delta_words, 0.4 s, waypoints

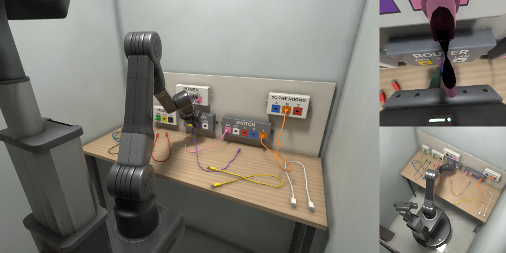R 22 461 1104, 27 81 53, 89 0 -45, 10. Base. Camera 555, -1 39 92, 100 2 0

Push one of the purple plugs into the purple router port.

R right 3 down 1 away 6 close 10 B500500500
